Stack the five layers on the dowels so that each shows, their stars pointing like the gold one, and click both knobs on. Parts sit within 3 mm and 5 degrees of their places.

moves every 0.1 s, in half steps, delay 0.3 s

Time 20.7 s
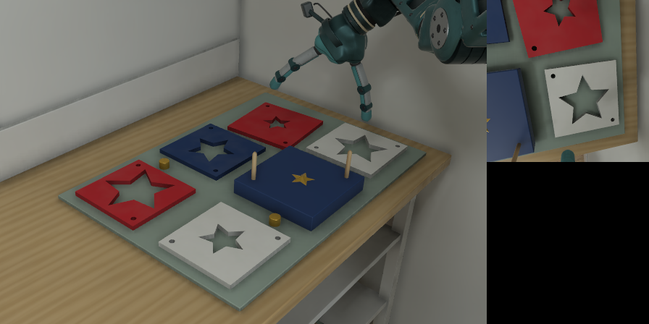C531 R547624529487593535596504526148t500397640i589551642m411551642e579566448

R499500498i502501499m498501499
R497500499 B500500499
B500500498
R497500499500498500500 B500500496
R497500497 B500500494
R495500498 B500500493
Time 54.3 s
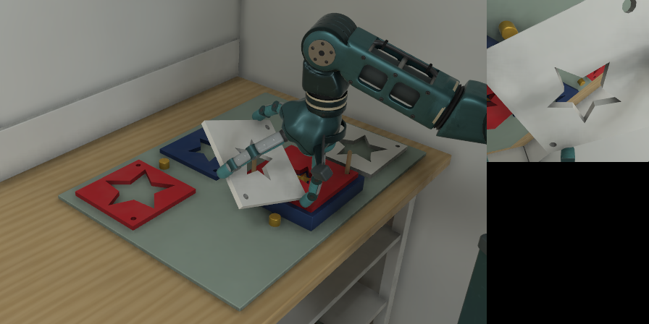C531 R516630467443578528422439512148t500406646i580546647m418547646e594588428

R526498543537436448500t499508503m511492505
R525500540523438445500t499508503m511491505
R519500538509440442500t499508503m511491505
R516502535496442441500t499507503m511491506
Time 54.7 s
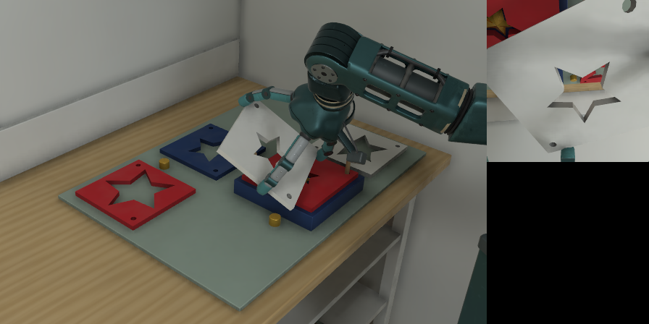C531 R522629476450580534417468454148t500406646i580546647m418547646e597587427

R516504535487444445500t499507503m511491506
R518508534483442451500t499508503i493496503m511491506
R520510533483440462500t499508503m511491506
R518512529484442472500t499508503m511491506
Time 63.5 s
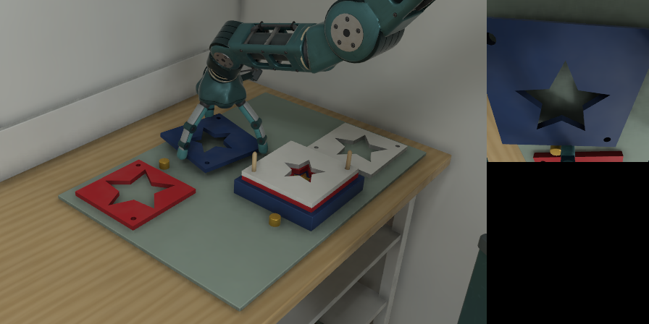C531 R496653525495600505517505402148t500405645i580546647m421545648e548572464

R499480503495592526500t500510504i492493504m505495502
R499480503491594525500i492493504m505495502
R502480499488594524500i492492504m505495502
R502478499486594525500i493492504m505494503
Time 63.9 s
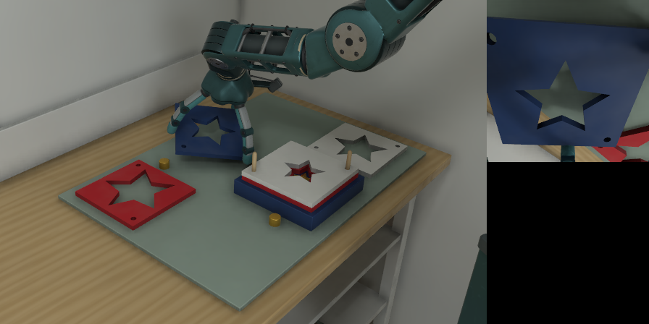C531 R496649525484597516458508410148t500405646i580546647m421546648e547573461

R505478496484592526500i493492504m505494503
R507478497483592526500i493492504m504494503
R509478494481592529500i493492504m504494503
R509478494483590533500i493492504m504494503
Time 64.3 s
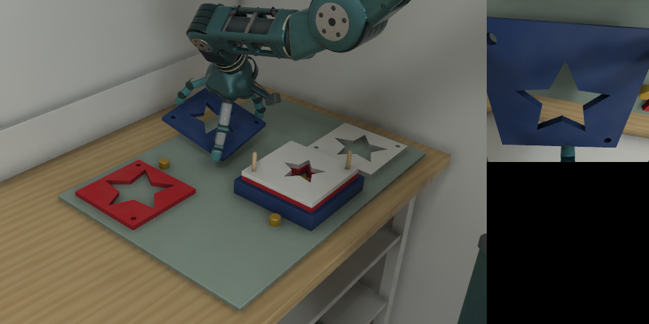C531 R496644526479595522411491455148t500405646i580546647m421546648e541568466

R512480491486590536500i493492504m504494503
R516480487485588538500t500510504i493492504m504494502
R519478484483586537500i494492504m504494502
R521476483478586537500i494491504m503494502
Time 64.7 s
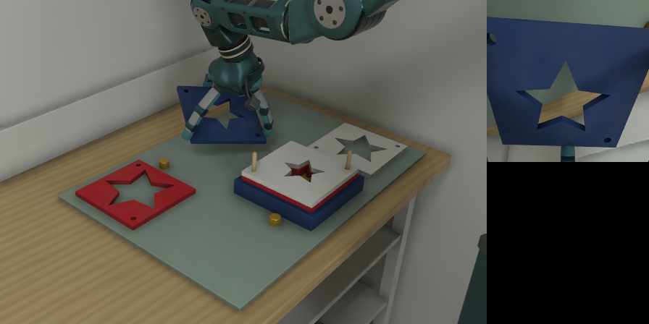C531 R497640525475593526407470520148t500405646i580546647m421546648e543566470

R522478480475586536500t500511504i494491503m503494502
R526480479473586535500i494491504m503494503
R529478475470586533500t500510504i494491504m503494502
R532478472470586532500i493491504m503494502
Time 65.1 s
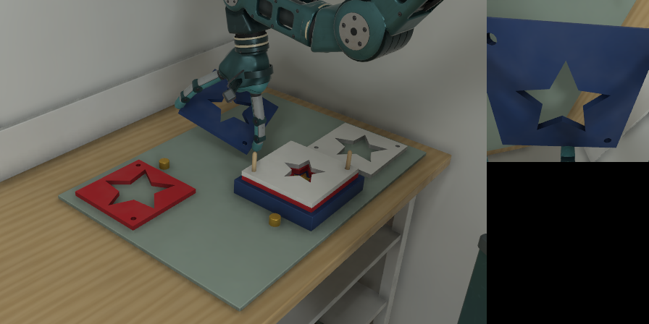C531 R500635522470590533447456572148t500405646i580546647m421546647e553573467

R539478463467584526500i493491504m503494502
R545480456463584521500t500510504i493490504m502495502
R552484451461580509500i493490504m502495502
R556490447455576496500i493490505m502495502
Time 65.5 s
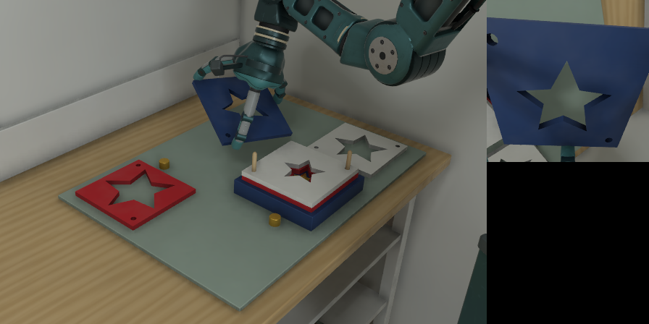C531 R505631518469589534502465594148t500406646i581547647m421546648e564580461

R563498442454572486500t500509504i493490505m502494502
R566506439456566481500i493490505m502494502
R562518441467554481500i493490505m502495502
R553526449476542484500t501510504i493490504m502495502
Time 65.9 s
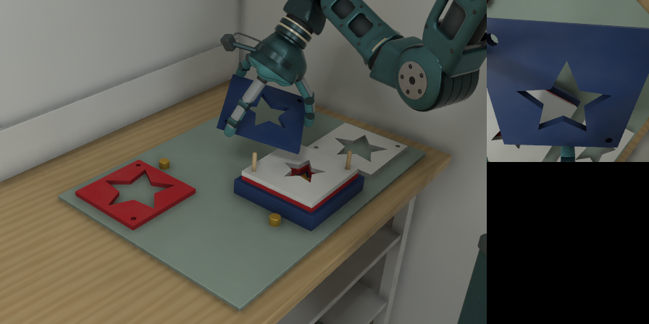C531 R517627507480595523562494578148t500406646i581547646m421546647e573585452

R537532464485526489500i493490504m502495502
R520532481493514494500i493490505m502495502
R508522493t501509504i493490505m502495502
Ri492490505m502495502
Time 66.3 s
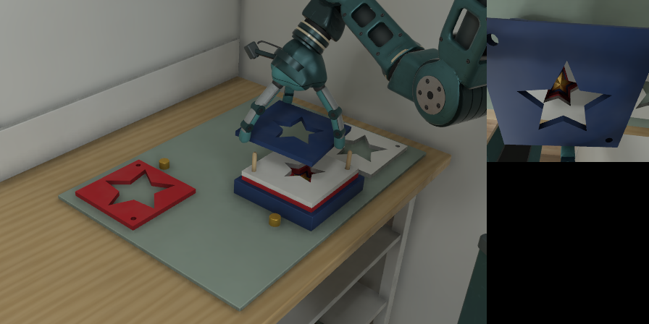C531 R530630495497600503588501548148t500406646i581547647m421546647e578587445

Ri492490505m502495502
Rt501510504i492490505m502495502
Rt501510504i492490505m502495502
R500500500500502500500i492490505m502495502
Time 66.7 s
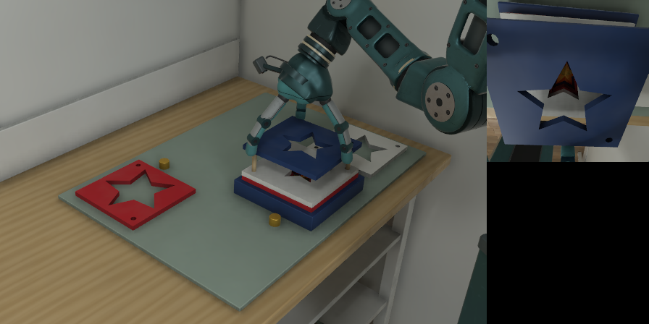C531 R532635492500600500591500542148t500406646i581547647m421546647e580587442

R501502497t501509504i492490505m502495502
R501504497499502498500i492490505m502495502
R501506497499502498500i492490505m502495502
Ri492490505m502495502
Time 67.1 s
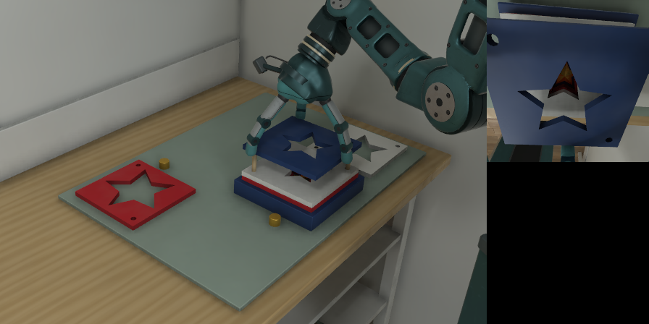C531 R532635492500600500591500542148t500406647i581547647m421546648e580587442

R499506498i492490505m502495502
R500508500i492490505m502495502
R500512500i492490505m502495502
R500516500i492490505m502495502
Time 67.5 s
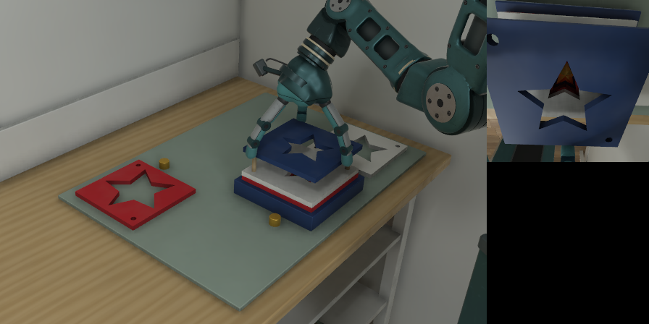C531 R533636492501600500591499541148t500406647i581547647m421546648e580587442

R500522500t501510504i492490505m502495502
R500528500t501510504i492489505m502495502
R499532498t501509503i492489505m502495501
R499530498t501509503i492489505m502495501
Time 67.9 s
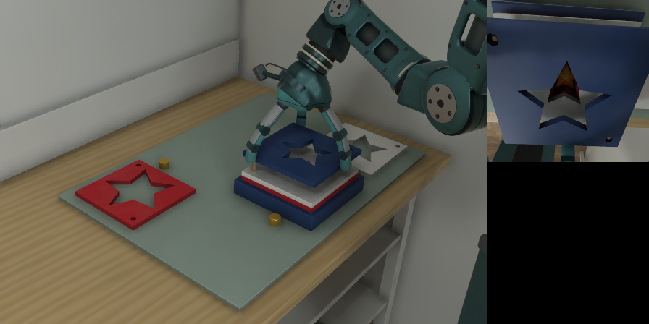C531 R533638492501600500591499541148t500406647i581547647m421546648e580587441

R502524499t501509503i491489505m502495501
R502514499t501510504i491489505m502495502
Rt501509504i491489505m502495502
Rt501509504i492489505m502495502
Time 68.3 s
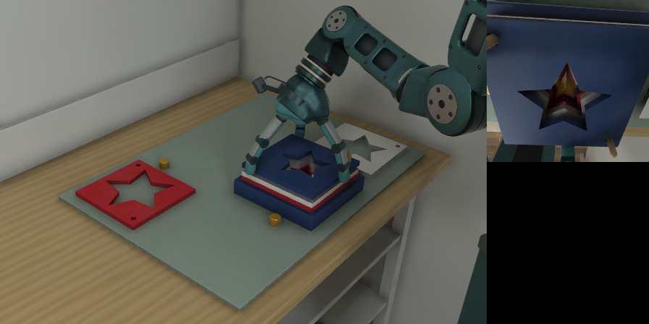C531 R533644492501600500591499540148t500407646i581547647m421546647e580587441

Rt501509504i491489505m502495502
Rt501507503i493492504m501497501
Rt500502501i498497501m500499500
Rt500499500i501500500m499500500
Rt500499499i501501499m499501499
Rt500498498i501501498m498501498
Rt500498498i502501498m497502498
R498500501t500494496i505503496m494503496
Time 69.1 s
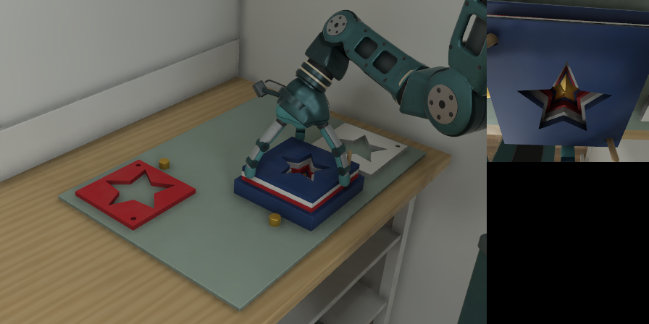C531 R533646492501600500591499541148t500405646i583548646m420546647e580587441

Rt500494496i506503496m494503496
Ri504502497m495503496
hold
Rm498501498
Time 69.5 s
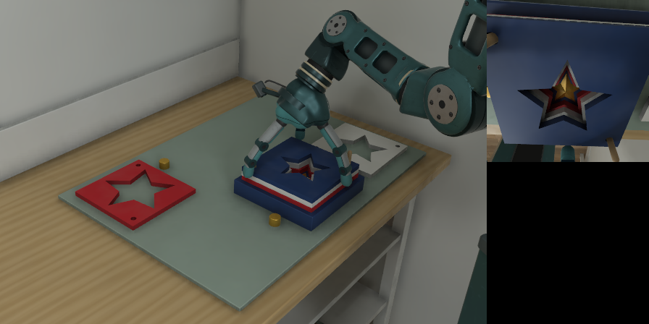C531 R533646492501600500591499541148t500401643i586549643m416548644e580587441

hold
R500496500
R503474501503500501500
R507450506506502504500
R526438526521504515500
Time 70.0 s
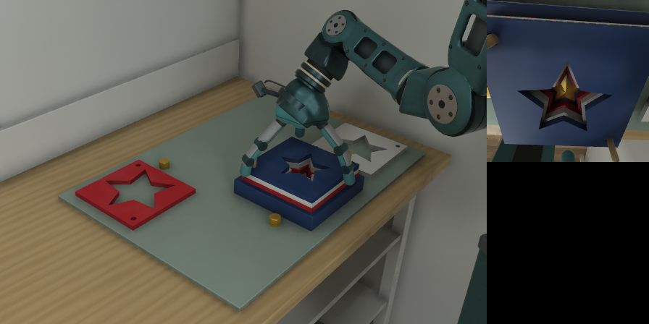C531 R533646492501600500591499541148t500397640i588551641m412551641e580587441

R548442550536504525500
R568464572539504521500
R573490585532506511500
R573514591520506501500
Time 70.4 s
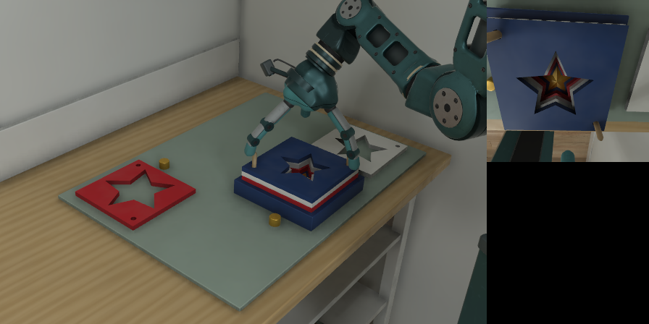C531 R536636495494599510592502539148t500397640i588551641m412551641e582588439

R571528592508504493500
R569538591490500487500
R565544586474498483500
R553544569465498484500
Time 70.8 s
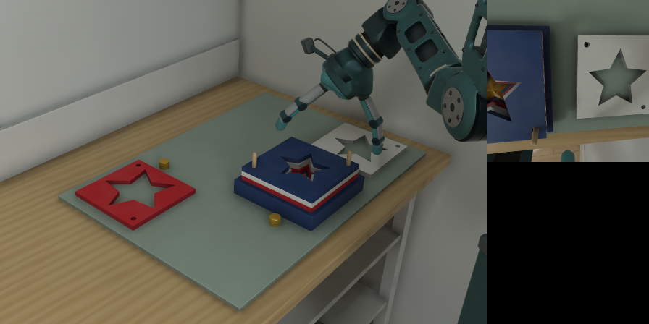C531 R548634511486595528593502537148t500397640i588551641m412551641e584588437

R538540552465498488500
R523534530471500492500
R512526514481500495500
R505516502
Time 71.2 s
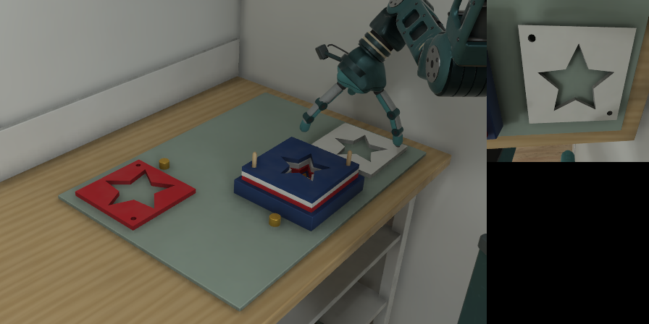C531 R562643529497599511593499538148t500397640i588551641m412551641e584583460

hold
hold
hold
R500512500
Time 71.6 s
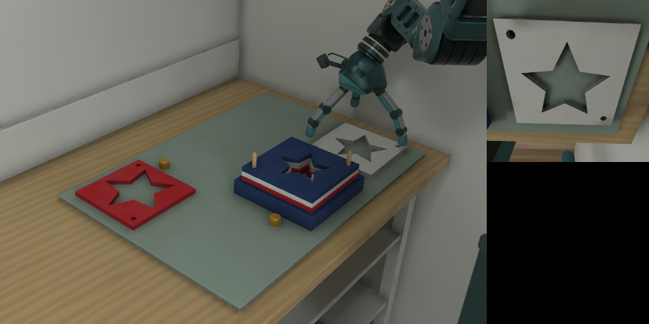C531 R565648532500600500592500538148t500397640i588551641m412551641e584577474

R500524500
R500536500
R498538501
R498536501
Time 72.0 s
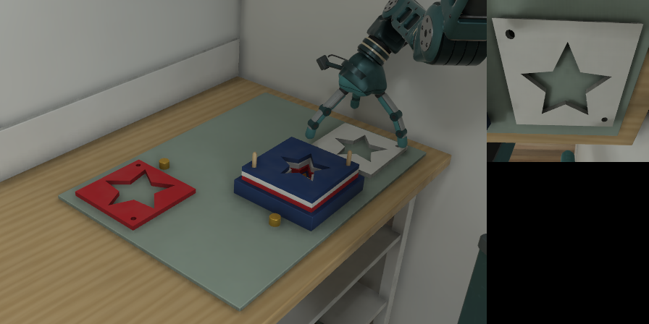C531 R565650531500600500592500538148t500397640i588551641m412551641e584577474

R500530500
R500518500
hold
hold
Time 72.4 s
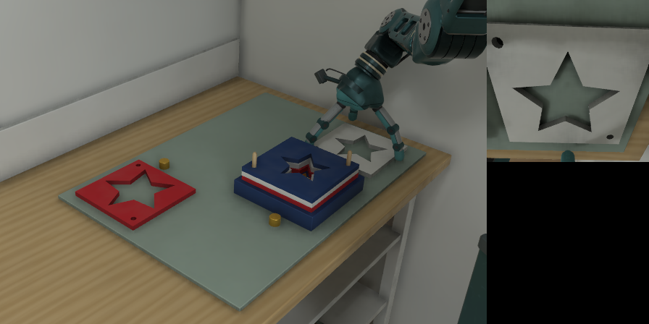C531 R565657531500600500592500538148t500397640i588551641m412551641e583575477

hold
Rt500507505i495497504m504498504
Rt500512509i490494508m509495508
Rt500512508i489494508m509495508
Rt500511507i490494508m511494508
Rt500501500i498499501m503498502
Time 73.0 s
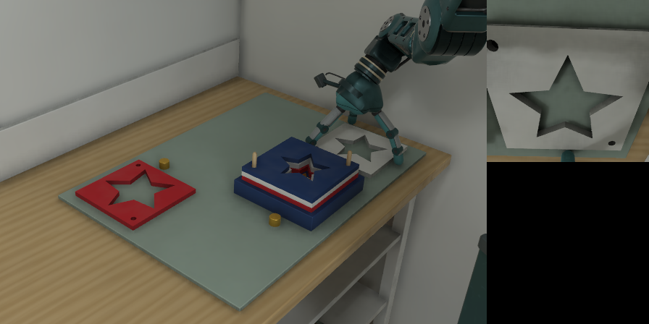C531 R565658532500600500592500538148t500398641i588551641m412551641e583575478

Rt500503500i494497502m507496502
Rt500506501i490494504m511494504
Rt500509503i488493505m513493505
R500488500
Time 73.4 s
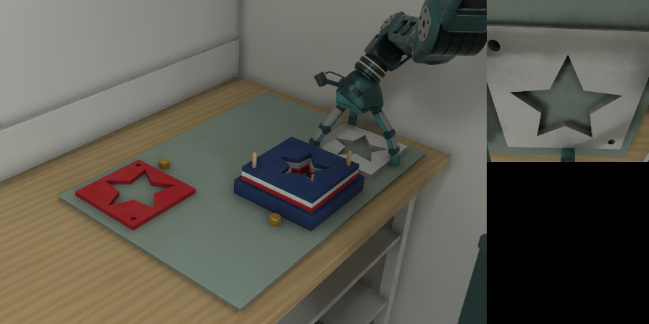C531 R565658532500600500592500538148t500406648i582548647m417548647e583575478

R499464498m511494505
R499434498503500501500t500509504m507496504
R497410493507500501500t500510505i488493506m511494505
R490400485514502503500t500511506i489493506m512493506
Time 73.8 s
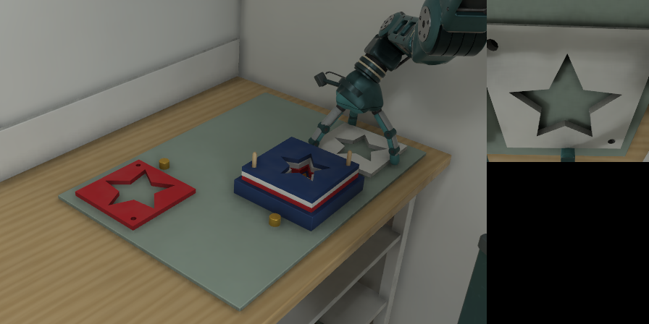C531 R565657532500600500592500538148t500406646i581547647m421546648e583575477

R481404473522502506500t500494499i502501501m499501501
R484440476517502506500t500496500
R491478488t500497499
R498498501502500499500t500503501
